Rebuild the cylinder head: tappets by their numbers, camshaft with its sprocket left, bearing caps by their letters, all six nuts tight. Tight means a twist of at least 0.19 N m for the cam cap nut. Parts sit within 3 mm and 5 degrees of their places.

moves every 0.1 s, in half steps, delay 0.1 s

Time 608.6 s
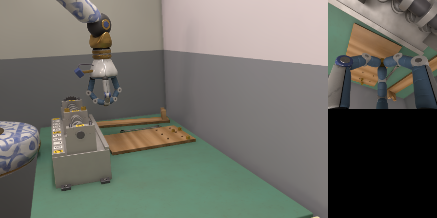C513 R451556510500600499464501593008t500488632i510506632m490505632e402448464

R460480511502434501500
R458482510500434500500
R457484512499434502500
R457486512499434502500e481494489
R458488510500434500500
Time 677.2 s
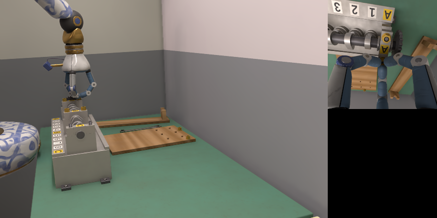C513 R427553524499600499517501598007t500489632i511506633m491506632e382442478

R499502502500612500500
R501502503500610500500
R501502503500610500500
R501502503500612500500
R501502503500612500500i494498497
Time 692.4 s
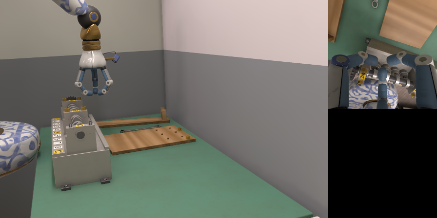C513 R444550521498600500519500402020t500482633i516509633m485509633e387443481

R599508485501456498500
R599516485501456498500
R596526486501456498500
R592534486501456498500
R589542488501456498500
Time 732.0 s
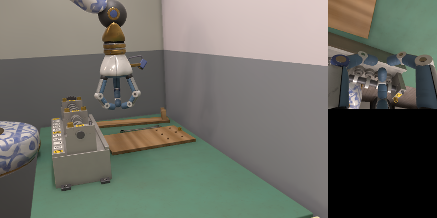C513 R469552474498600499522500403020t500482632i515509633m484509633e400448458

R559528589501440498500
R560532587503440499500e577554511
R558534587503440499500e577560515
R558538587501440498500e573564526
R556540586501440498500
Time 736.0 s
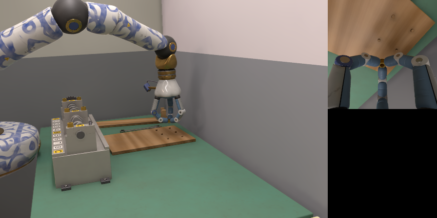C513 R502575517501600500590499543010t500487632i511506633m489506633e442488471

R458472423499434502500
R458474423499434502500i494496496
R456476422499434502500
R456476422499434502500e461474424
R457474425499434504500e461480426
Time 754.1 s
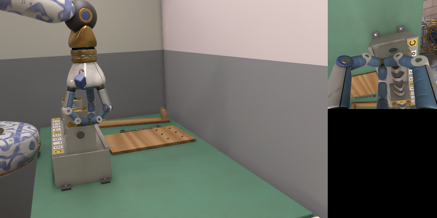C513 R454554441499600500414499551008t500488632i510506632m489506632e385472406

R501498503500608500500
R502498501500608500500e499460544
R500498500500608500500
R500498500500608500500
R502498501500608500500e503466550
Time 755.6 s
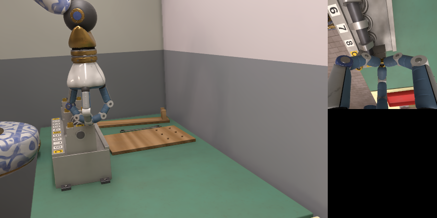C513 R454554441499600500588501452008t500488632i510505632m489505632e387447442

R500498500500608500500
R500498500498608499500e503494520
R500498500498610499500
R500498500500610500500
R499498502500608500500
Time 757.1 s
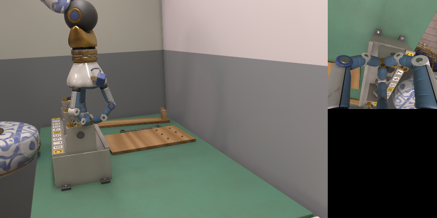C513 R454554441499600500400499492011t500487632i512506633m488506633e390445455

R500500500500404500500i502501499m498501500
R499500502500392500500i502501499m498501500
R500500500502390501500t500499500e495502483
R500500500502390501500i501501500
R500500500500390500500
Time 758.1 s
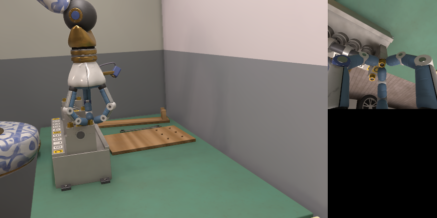C513 R455554441500600499539499408018t500483632i514508632m485508633e388446447

R500500500502392501500
R500500500500390500500e494508470
R500498500500392500500
R500500500502392501500
R500500500500392500500e495516460
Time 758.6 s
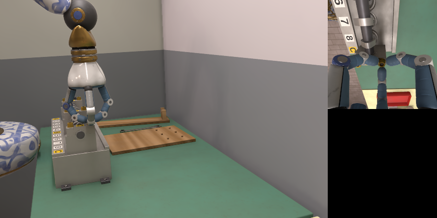C513 R455554441499600500599501487018t500483632i514508632m485508633e386448439

R500500500500392500500
R498500499500392500500
R500500500500390500500e497526450
R500500500500392500500
R500500500500392500500
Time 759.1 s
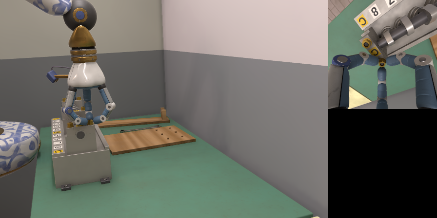C513 R454554441499600500562501579018t500483632i514508632m485508633e384453427

R499500502500390500500e500538447
R500500500500392500500
R501500498500392500500
R500500500500390500500
R500500500500392500500e505548455
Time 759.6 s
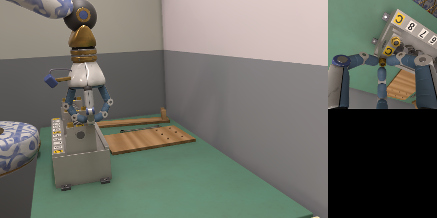C513 R454554441499600500463500593018t500483632i514508632m485508633e384463413

R500500500500394500500
R500500500500392500500
R499500502500392500500
R499502502500396500500t500503500i498499500m503499499e511548470
R500502500500422500500t500505500i496498500m505498499
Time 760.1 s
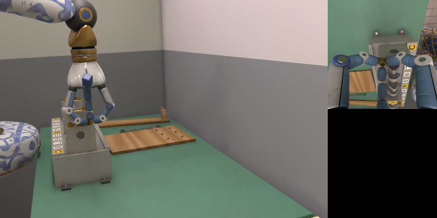C513 R455554441499600500401499516018t500483632i514508632m485508633e385476403

R500500500500452500500t500505500m505498500
R500498500500478500500t500504500i496498500m504498500
R500500500500494500500t500499500i500499500m501500500
Rt500501498i497498497m503498497
Rt500504497i495497496m506497495
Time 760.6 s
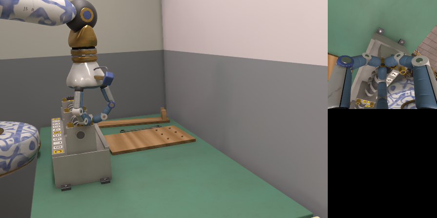C513 R455554441499600500403499474010t500487633i511507633m489506633e386481399

R500500500500502500500t500506496i492495494m508496494
R500500500500514500500t500509494i488493491m513493490
R500500500500532500500t500511492i485491487m516491487
R500498500500562500500
R500498500500588500500e494466523
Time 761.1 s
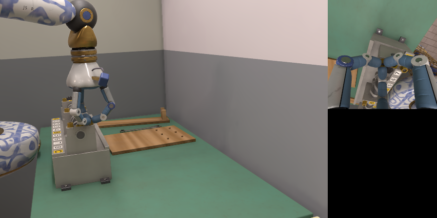C513 R454554441499600500400499492007t500489631i511505632m490506632e386480400

R500498500500600500500i484492487
R500498500500602500500
R500498500499602502500
R500498500499602502500e498460535
R500498500498602499500
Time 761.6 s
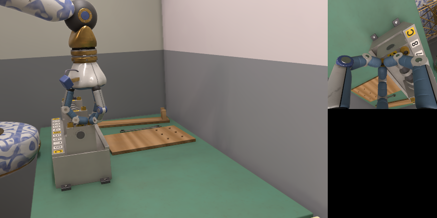C513 R454554441498600500436499577007t500489631i511505632m490506632e384469409

R500498500498602499500
R500498500500602500500
R500498500500602500500e500466542
R501498503500602500500
R502498501500602500500
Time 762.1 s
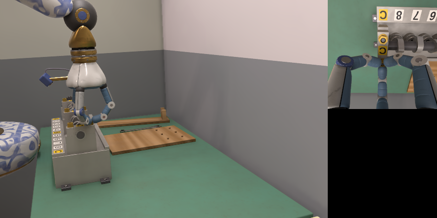C513 R454554441499600500527501596007t500489632i511505632m490506632e384458420

R502498501500602500500
R502498501500602500500e503476544
R502498501500600500500
R502498501500598500500
R502498501500588500500
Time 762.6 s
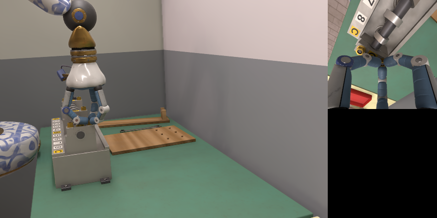C513 R454554441499600500595501532007t500489632i511505632m490506632e385450433

R502498501500574500500e504492525
R502498501498568499500
R502498501498564499500
R502498501500562500500
R502498501500562500500e503496510
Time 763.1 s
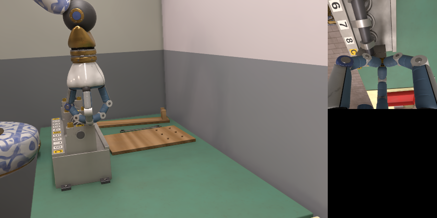C513 R454554441499600500593500463007t500489632i510505632m490505632e386447441

R502498501500564500500
R502498501500564500500
R502498501500562500500i484493487m515490486
R502498501500562500500
R502498501500564500500
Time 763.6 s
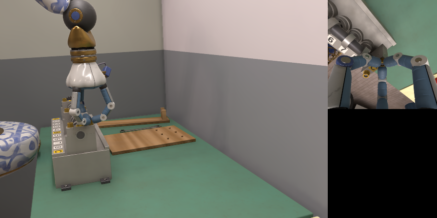C513 R454554441500600500555500417007t500489632i510505632m490505632e387446445

R502498501500564500500
R502498501500564500500
R500500500500494500500
hold
hold
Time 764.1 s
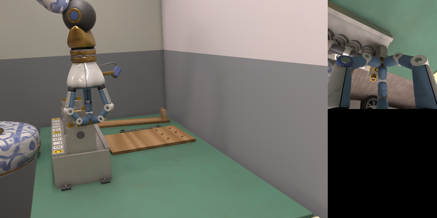C513 R454554441500600500529500404007t500489632i510505632m490506632e388445449

hold
hold
R500500500500510500500
R500500500500520500500t500517487i478490479m521486478
R500500500500524500500t500518485i476490476m522485475
R500500500500524500500
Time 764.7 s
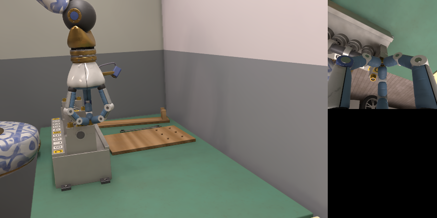C513 R454554441500600500523500403007t500489632i511505632m490506632e388445449

R500500500500524500500
R500500500500522500500
R500500500500518500500
R500500500500512500500i475490476m522484475
R500500500500500500500
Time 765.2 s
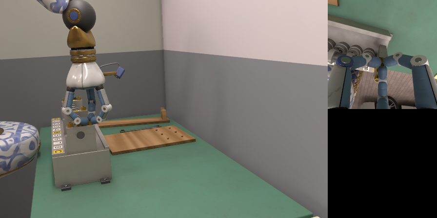C513 R454554441500600500504500400008t500489632i511505632m490506632e388445450

hold
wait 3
Rt500518486i476489477m522485476
Rt500509494i487495491m512491490
Rt500499500i499500500m501500500
Ri501500500m499500500
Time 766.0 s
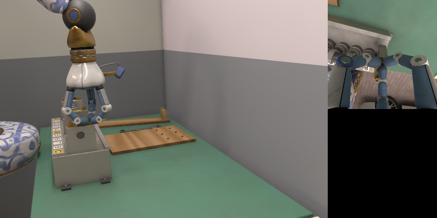C513 R454554441500600500505500400007t500489632i511505632m490506632e388445450

Rt500498500i501501500m498501500
Rt500498500i502501500m498501500
Rt500497500i503502500m497501500
Rt500497500m497501500
hold
Ri500501500
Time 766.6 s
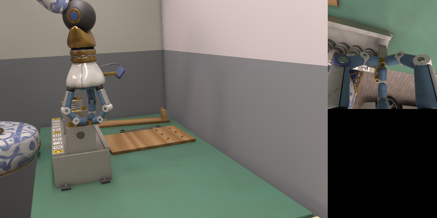C513 R454554441500600500504500400015t500484632i514507632m487508633e388445450

Ri500501500
R500490500t500494500i505504500m495503500
R500478500t500488501i510507500m490506500
R498462499t500485502i514509502m486508502
R494446498t500486506i515509508m484509508
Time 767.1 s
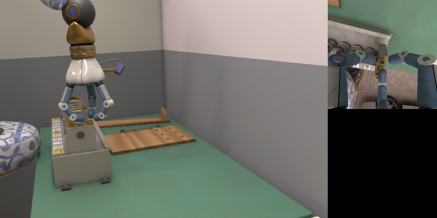C513 R454551441500600500504500400033t500475633i521512633m480512633e387445451

R487432495t500484513i516509514m488507512
R477424492t500483511i516509511m485509510
R472428490501500503500t500485507i512507506m487508507
R470440489t500491502m490505503
R474456489
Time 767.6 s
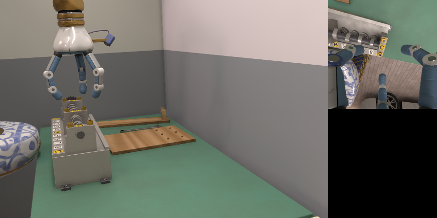C513 R449532440500600500504500400084t500451647i543525647m457525646e378441461

R479470493t500498499i502501500m498501500
R487484495
R494494498t500499500
hold
hold
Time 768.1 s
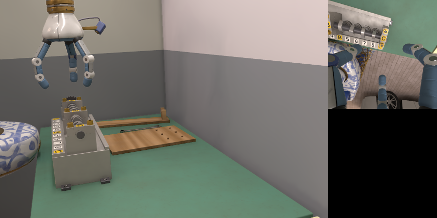C513 R445526438500600501504501400090t500447647i546526647m454526647e373440467

hold
hold
hold
hold
hold
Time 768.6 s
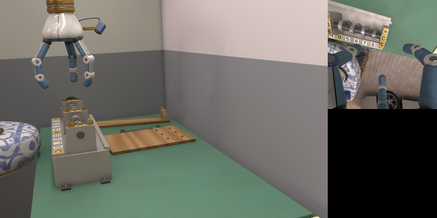C513 R445526438499600500504501400090t500447647i546526647m454526647e373440467

hold
hold
hold
hold
hold
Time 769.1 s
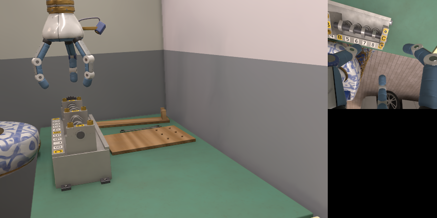C513 R445526438499600500504501400090t500447647i546526647m454526647e373440467

done
